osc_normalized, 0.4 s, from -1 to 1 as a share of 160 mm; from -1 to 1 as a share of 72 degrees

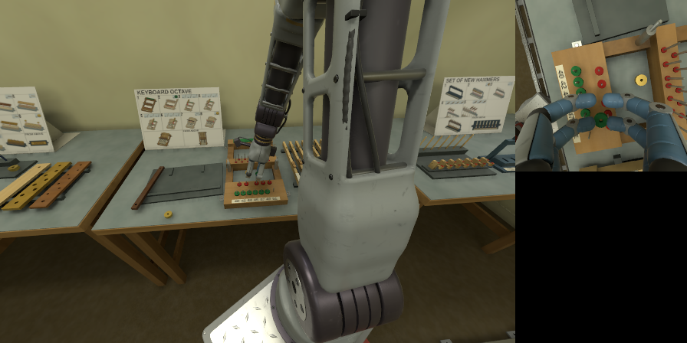R 687 -119 95, 13 17 -98, 76 -65 -1, 7, tips 18 -13 129, 18 10 128, -18 15 130, -18 -16 130. Base. Head -35 43. Camera 289 142 542, 60 -42 -68, -58 -82 0

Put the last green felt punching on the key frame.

[-0.318, -0.162, -0.137, -0.003, -0.002, -0.028, 0.89, 0.000, 0.000, 0.000, 0.000, 0.000, 0.000, 0.000, 0.000, 0.000, 0.000, 0.000, 0.000, 0.000, 0.000, 0.000, 0.000, 0.000]
